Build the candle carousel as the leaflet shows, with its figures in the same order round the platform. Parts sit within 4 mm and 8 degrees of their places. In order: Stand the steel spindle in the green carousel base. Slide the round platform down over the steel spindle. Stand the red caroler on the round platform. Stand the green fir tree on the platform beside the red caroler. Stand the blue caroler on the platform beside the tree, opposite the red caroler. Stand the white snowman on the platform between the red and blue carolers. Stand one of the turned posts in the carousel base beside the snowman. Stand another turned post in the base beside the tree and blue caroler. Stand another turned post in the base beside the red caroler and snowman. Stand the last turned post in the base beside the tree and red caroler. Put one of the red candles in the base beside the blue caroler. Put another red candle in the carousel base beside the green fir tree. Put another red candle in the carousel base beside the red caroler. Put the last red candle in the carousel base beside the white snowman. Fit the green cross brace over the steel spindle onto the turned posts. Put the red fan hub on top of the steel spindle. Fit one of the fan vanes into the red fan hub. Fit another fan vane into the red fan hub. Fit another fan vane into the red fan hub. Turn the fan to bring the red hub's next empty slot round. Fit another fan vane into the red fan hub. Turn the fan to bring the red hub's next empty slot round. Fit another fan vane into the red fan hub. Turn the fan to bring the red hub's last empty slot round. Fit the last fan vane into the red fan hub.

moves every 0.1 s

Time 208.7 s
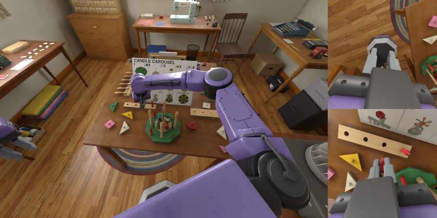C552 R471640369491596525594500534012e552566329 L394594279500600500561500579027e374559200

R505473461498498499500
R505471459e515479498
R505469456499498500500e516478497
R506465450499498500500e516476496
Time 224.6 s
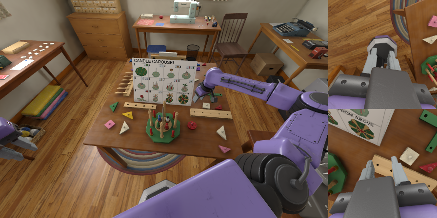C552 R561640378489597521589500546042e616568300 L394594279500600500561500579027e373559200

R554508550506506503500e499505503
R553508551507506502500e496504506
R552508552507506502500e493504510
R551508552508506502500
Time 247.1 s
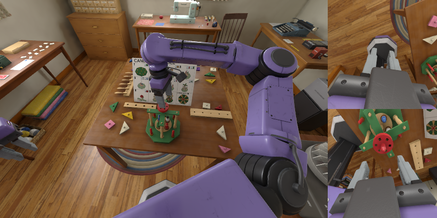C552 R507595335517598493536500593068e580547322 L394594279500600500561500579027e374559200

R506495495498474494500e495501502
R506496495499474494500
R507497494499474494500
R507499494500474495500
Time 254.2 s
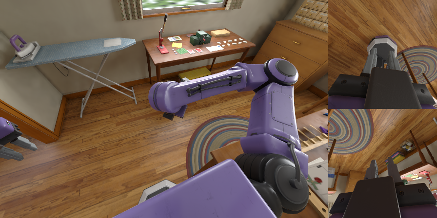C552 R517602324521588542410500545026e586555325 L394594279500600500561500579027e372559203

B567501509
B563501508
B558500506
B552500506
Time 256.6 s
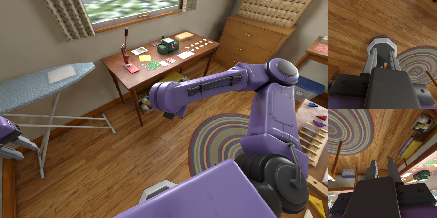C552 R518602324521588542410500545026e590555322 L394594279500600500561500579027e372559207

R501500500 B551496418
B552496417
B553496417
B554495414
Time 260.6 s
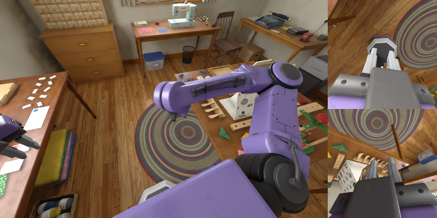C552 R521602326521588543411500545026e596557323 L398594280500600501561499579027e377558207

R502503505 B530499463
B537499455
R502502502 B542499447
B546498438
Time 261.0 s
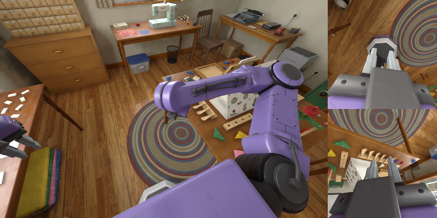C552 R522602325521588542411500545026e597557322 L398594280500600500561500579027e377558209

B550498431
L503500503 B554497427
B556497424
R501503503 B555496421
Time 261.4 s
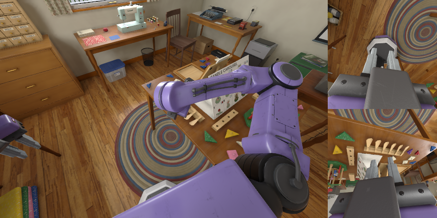C552 R521602326521588543411499545026e595557324 L397594281500600500561500579027e375558212

L495504506 B554496421
B553496423
B551497428
B547497433
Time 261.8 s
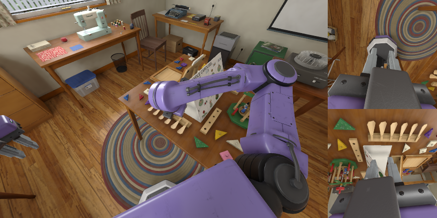C552 R517602326521588542411500545026e588556324 L394595281501600500561500579027e374559204

B542498438
B537498446
B531499454
L497502498 B525499463
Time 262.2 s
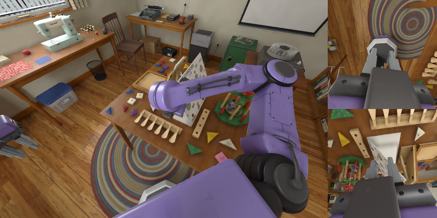C552 R517603326521588542411500545026e587556324 L393594281500600500561500579027e371558207

B518499475
R500501500 B510499485
L501500499
hold
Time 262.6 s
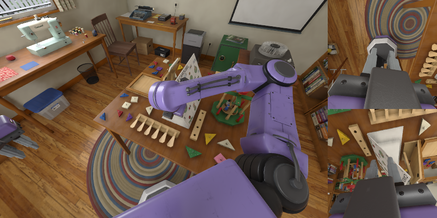C552 R517603326521588542411500545026e586556323 L393594281500600500561500579027e372559203

R498500499
hold
hold
hold
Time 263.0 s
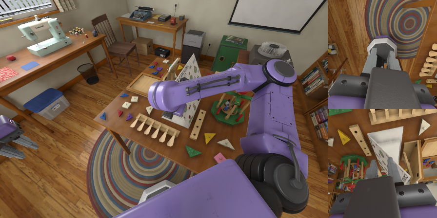C552 R517603326521588542411500545026e586556324 L393594281500600500561500579027e372559204

hold
L499501500
hold
hold
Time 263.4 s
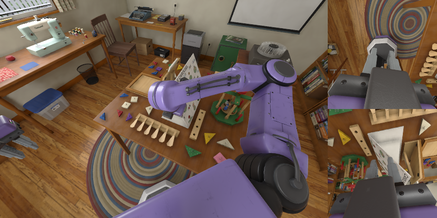C552 R517602326521588542411500545026e586556325 L393594281500600500561500579027e372559204

hold
R503507503
R506514504
R508530505
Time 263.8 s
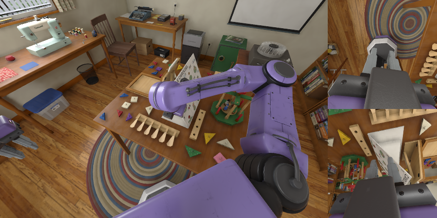C552 R517604327521588542411500545026e587557324 L393594281500600500561500579027e372559204

R509545505500501500500
R508559505e509537500
R506567503500501500500e506542501
R503572502e504546499
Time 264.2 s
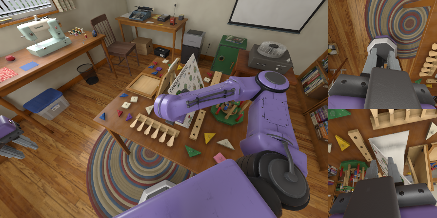C552 R520619328522588542411500546026e589568325 L393594281500600500561500579027e372559204

R501573501500501500500e501542499
R500567500e500539497
R500559500
R500544500
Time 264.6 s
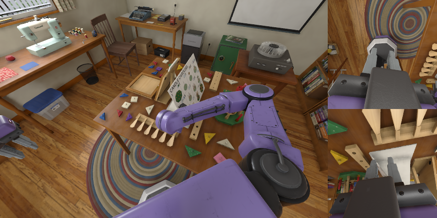C552 R520638328522588542412500547026e588581324 L393594281500600500561500579027e372559204

R500532500
hold
R499510501
hold
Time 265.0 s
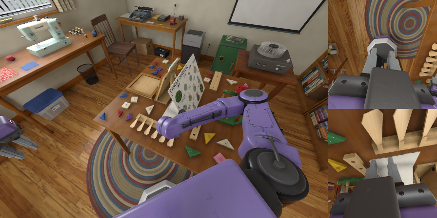C552 R520648328522588542412500547026e588585324 L393595281500600500561500579027e372559204

hold
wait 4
R499503502
hold
hold
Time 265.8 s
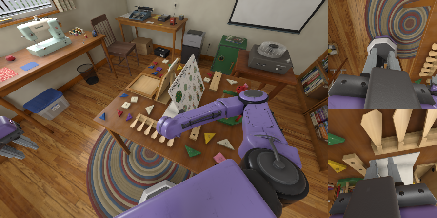C552 R520648328522588542411500546026e588585324 L393594281500600500561500579027e372559204

hold
hold
R500506501
R501512501
R502520501499501500500
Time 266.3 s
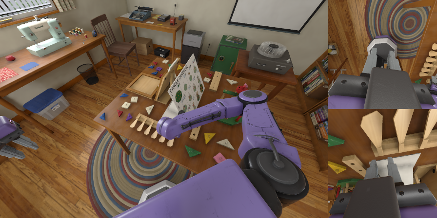C552 R520650328522588542411500547026e588586324 L393594281500600500561500579027e372559204

R502525501
R501524501e502510497
R500520501e502510497
hold
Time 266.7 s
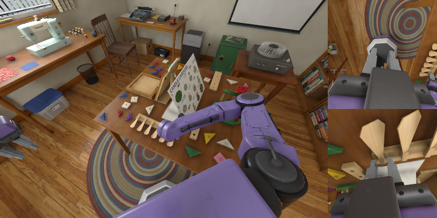C552 R521657328522588541412500547026e588589323 L393594281500600500561500579027e372559204

hold
R500503501
hold
R500502501500500500481
hold
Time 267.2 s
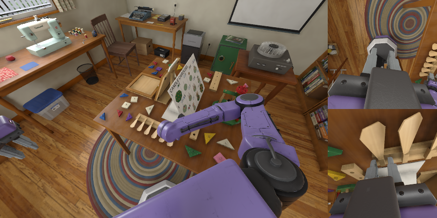C552 R521657328522588541412500547018e588590323 L393594281500600500561500579027e372559204

hold
hold
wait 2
R500496501
R500489501
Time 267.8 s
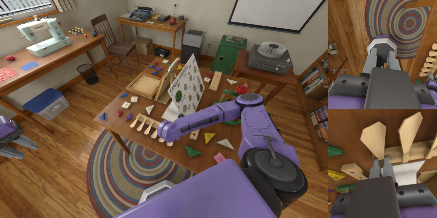C552 R521657328522588541412500547011e588590323 L393594281500600500561500579027e372559204

R501484501500505500500
R504482502500511500500
R509480504499518500500
R514477507499522500500
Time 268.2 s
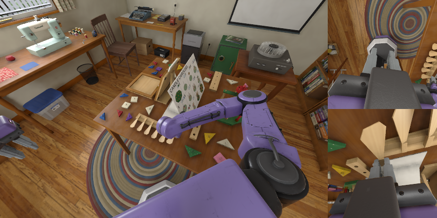C552 R522650328526589538418500557011e588586324 L393594281500600500561500579027e372559204

R521473511499525500500e513478498
R528470515499526500500e521477493
R536466519499526500500
R542464523499526500500
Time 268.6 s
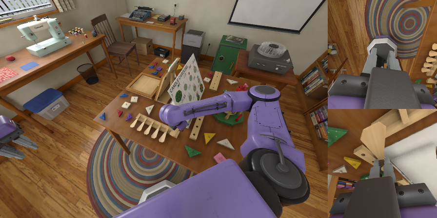C552 R531640332535589529437500577011e593579322 L393594281500600500561500579027e372559204

R547463525499526501500
R549464527499526501500
R548466526499526501500
R545469525499527500500
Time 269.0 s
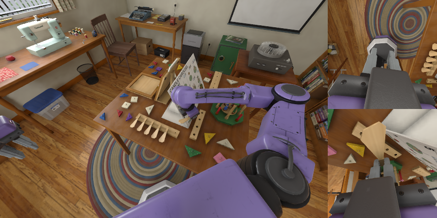C552 R544630339540590519457500590011e604572315 L393594281500600500561500579027e372559204

R543471523499527500500
R542472523499527500500
R542472523500526500500
R542472523500526500500e518496481
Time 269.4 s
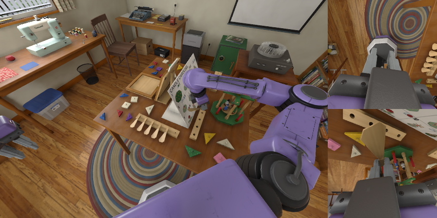C552 R560619347543590505488500599011e610568310 L393594281500600500561500579027e372559204

R543473524500526500500
R543475524500526501500
R543478525500526501500
R542480525500526501500
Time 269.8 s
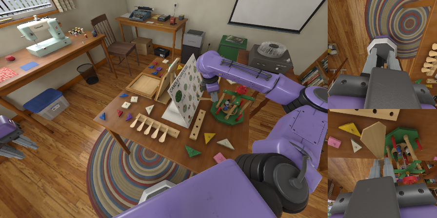C552 R573611354541591493517501599011e613567306 L393594281500600500561500579027e372559204

R542483525500526500500e507488489
R542484525500526500500e505488492
R542486525500526500500e503487494
R542489525500526500500e501486496
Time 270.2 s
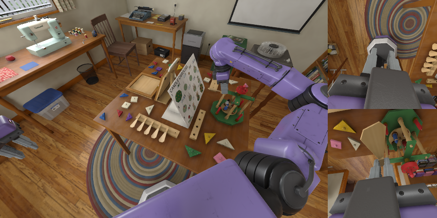C552 R586605361537591481544501590011e613563305 L393594281500600500561500579027e372559204

R541491525501526500500e499485498
R541493525501526500500e497485500
R541495525501526500500e495485501
R540497525501526500500e492485504
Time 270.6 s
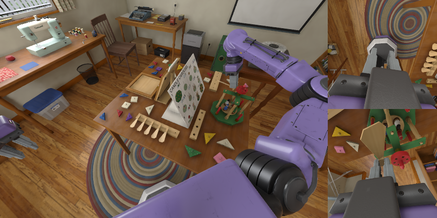C552 R599603368529591471567502574011e611558306 L393594281500600500561500579027e372559204

R537498524502523500500e491486506
R532500521502520499500
R524501517502515499500
R516502512501510499500
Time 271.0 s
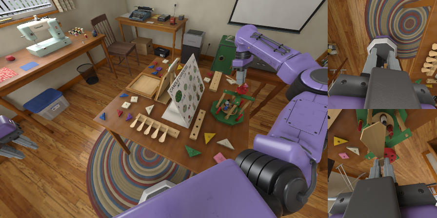C552 R609602373523592467582500558011e606554310 L393594281500600500561500579027e372559204

R509502508500506500500
hold
R502501503500501500500
hold
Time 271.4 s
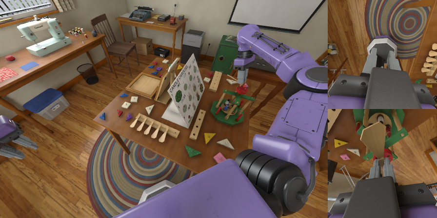C552 R610602374521592467584500555011e605553311 L393594281500600500561500579027e372559204

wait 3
R500502503
R500502504
hold
hold
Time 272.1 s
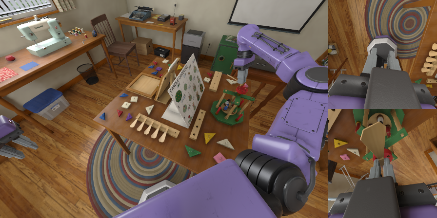C552 R610602374522592467584500555011e605553311 L393594281500600500561500579027e372559204

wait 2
R500503502
R499505502500500499500
R499507502
R499507502
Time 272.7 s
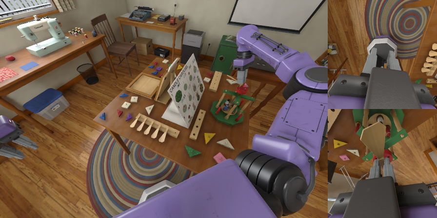C552 R610603374522592467584500555011e605554311 L393594281500600500561500579027e372559204

R500508503
R500508503
R500508502
R500508502
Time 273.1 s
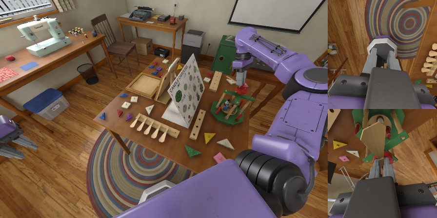C552 R610605375522592467584500555011e605554312 L393594281500600500561500579027e372559204

R500507502
R500507502
hold
hold
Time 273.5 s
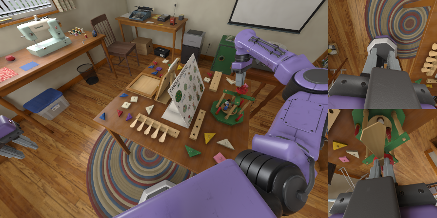C552 R610607374522592467584500555011e605555311 L393594281500600500561500579027e372559204

hold
hold
R500502503499500500510
R500502503499500500505
hold
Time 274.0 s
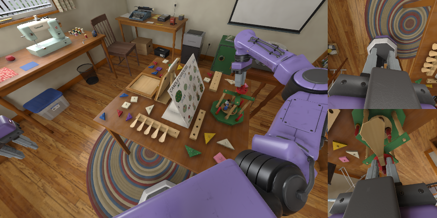C552 R610607375522591466584500555020e605555312 L393594281500600500561500579027e372559204

hold
R500500502
R500495502
R500490502500498500500
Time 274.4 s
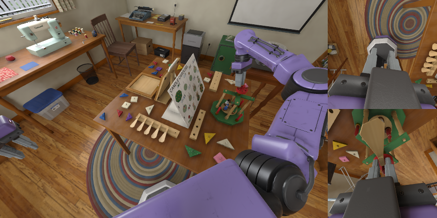C552 R610607375522591466584500555016e605555312 L393594281500600500561500579027e372559204

R499487501500493500500
R497487500500487499500
R492490496500481499500
R486494491499477499500
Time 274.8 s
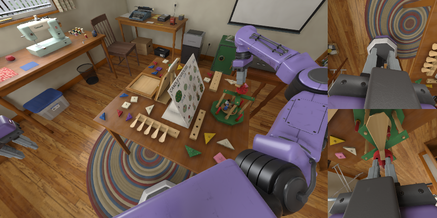C552 R609602374526591469577500564016e606554310 L393594281500600500561500579027e372559204

R477501485499475499500
R469508479499475499500
R460516474499475500500e524519478
R453522469499475500500e521521481
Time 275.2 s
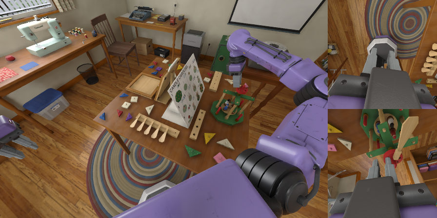C552 R601603368535591477557499582016e612556305 L393594281500600500561500579027e372559204

R451526467499475500500e517520484
R451527467499475499500e514517486
R453528468499475499500e510516490
R454528470499475499500
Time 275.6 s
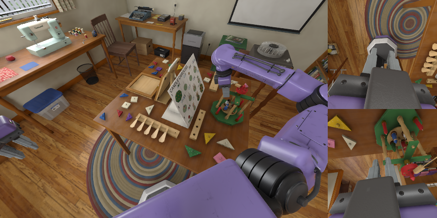C552 R586611357541590487532499595016e616561301 L393594281500600500561500579027e372559204

R456528471499475500500
R456527471499475500500
R456527472499474500500
R454527472499474500500
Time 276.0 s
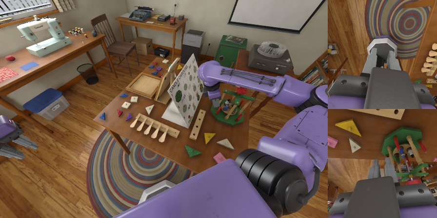C552 R572618348544590499505499600016e615562302 L393594281500600500561500579027e372559204

R454527474499474500500
R453527476499474500500
R452527478499474500500e480495520
R451526480499474500500e476495523
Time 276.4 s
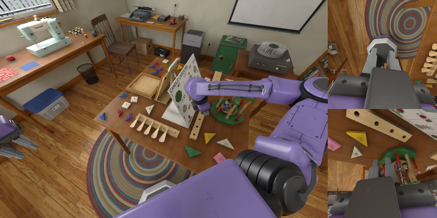C552 R558626340544589511477500597016e610559308 L393594281500600500561500579027e372559204

R450526483500474500500
R450526486500474500500
R449526488500474500500
R448525491500474500510e459501527
